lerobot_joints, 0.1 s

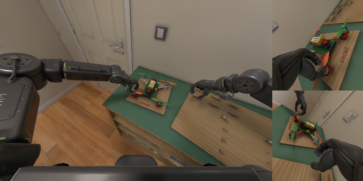R joints 119 92 -120 125 86 -53 4, 431 -326 172, 0 0 -100, 87 50 0, 25, tips 12 20 105, 19 58 105, 6 58 105, -8 34 55, -18 33 49. L joints 98 31 -115 102 74 -34 30, 524 18 101, 0 0 -100, -63 78 0, 24, tips 13 -21 105, 20 -58 105, 5 -58 105, -8 -34 52, -18 -33 48. Torso joints 757. Base. Head 0 50. Camera 131 -1 563, 64 0 -77, 0 -100 0
{"right_j1.pos": 119.5, "right_j2.pos": 92.1, "right_j3.pos": -120.4, "right_j4.pos": 124.6, "right_j5.pos": 86.5, "right_j6.pos": -52.5, "right_j7.pos": 3.6, "right_grip.pos": 31, "right_thumb_x.pos": 12.4, "right_thumb_y.pos": 20.3, "right_thumb_z.pos": 104.5, "right_index_x.pos": 19.5, "right_index_y.pos": 57.8, "right_index_z.pos": 105.1, "right_middle_x.pos": 5.7, "right_middle_y.pos": 58.0, "right_middle_z.pos": 105.0, "right_ring_x.pos": -8.4, "right_ring_y.pos": 34.2, "right_ring_z.pos": 55.3, "right_little_x.pos": -18.2, "right_little_y.pos": 33.1, "right_little_z.pos": 49.4, "left_j1.pos": 98.4, "left_j2.pos": 30.8, "left_j3.pos": -115.1, "left_j4.pos": 102.0, "left_j5.pos": 73.9, "left_j6.pos": -34.1, "left_j7.pos": 30.3, "left_grip.pos": 30, "left_thumb_x.pos": 13.0, "left_thumb_y.pos": -21.1, "left_thumb_z.pos": 104.6, "left_index_x.pos": 19.8, "left_index_y.pos": -58.3, "left_index_z.pos": 105.3, "left_middle_x.pos": 5.2, "left_middle_y.pos": -58.0, "left_middle_z.pos": 105.1, "left_ring_x.pos": -8.1, "left_ring_y.pos": -34.2, "left_ring_z.pos": 52.5, "left_little_x.pos": -18.1, "left_little_y.pos": -32.8, "left_little_z.pos": 47.6, "t1.pos": 757.3, "forward.pos": 0.0, "left.pos": 0.0, "turn_left.pos": 0.0, "pan.pos": 0.1, "tilt.pos": 49.9}

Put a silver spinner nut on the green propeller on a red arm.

{"right_j1.pos": 119.5, "right_j2.pos": 92.2, "right_j3.pos": -120.4, "right_j4.pos": 124.6, "right_j5.pos": 86.4, "right_j6.pos": -52.5, "right_j7.pos": 3.6, "right_grip.pos": 31, "right_thumb_x.pos": 12.6, "right_thumb_y.pos": 20.0, "right_thumb_z.pos": 104.5, "right_index_x.pos": 19.5, "right_index_y.pos": 57.9, "right_index_z.pos": 105.0, "right_middle_x.pos": 5.6, "right_middle_y.pos": 57.3, "right_middle_z.pos": 105.0, "right_ring_x.pos": -8.4, "right_ring_y.pos": 34.2, "right_ring_z.pos": 54.8, "right_little_x.pos": -18.4, "right_little_y.pos": 33.2, "right_little_z.pos": 48.8, "left_j1.pos": 100.7, "left_j2.pos": 31.4, "left_j3.pos": -114.0, "left_j4.pos": 102.9, "left_j5.pos": 77.1, "left_j6.pos": -35.8, "left_j7.pos": 28.7, "left_grip.pos": 31, "left_thumb_x.pos": 13.2, "left_thumb_y.pos": -21.2, "left_thumb_z.pos": 104.6, "left_index_x.pos": 19.7, "left_index_y.pos": -58.5, "left_index_z.pos": 105.3, "left_middle_x.pos": 5.3, "left_middle_y.pos": -57.9, "left_middle_z.pos": 105.1, "left_ring_x.pos": -8.2, "left_ring_y.pos": -33.7, "left_ring_z.pos": 54.7, "left_little_x.pos": -17.9, "left_little_y.pos": -32.6, "left_little_z.pos": 49.3, "t1.pos": 757.3, "forward.pos": 0.0, "left.pos": -0.1, "turn_left.pos": 0.0, "pan.pos": 0.1, "tilt.pos": 49.9}
